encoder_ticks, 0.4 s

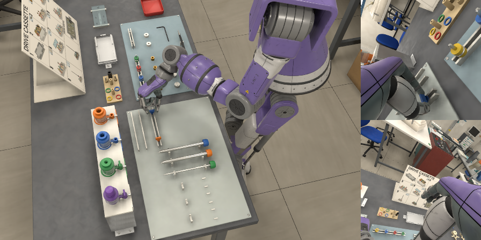R joints 119 24 -78 123 -100 102 -84, 356 3 479, 0 0 -100, 100 0 0, 96, tips 15 -12 123, 21 106 124, 4 106 125, -13 107 122. L joints 16 5 -36 93 -35 -90 46, 383 139 26, -14 39 -91, -94 -35 0, 6, tips 15 -31 124, 15 -62 126, 6 -43 72, -10 -40 64. Torso joints 532. Base. Camera 191 944 1141, 6 -57 -82, -99 -11 0
3407,2326,1162,3449,911,3213,1092,96,15,-12,123,21,106,124,4,106,125,-13,107,122,2228,2110,1641,3101,1649,1022,2569,6,15,-31,124,15,-62,126,6,-43,72,-10,-40,64,532,0,0,2048

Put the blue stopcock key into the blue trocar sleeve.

3408,2325,1163,3448,911,3214,1092,96,15,-12,123,21,106,124,4,106,125,-13,107,122,2236,2125,1657,3197,1664,953,2504,0,16,-41,122,17,-51,123,7,-43,68,-10,-40,60,532,0,0,2048
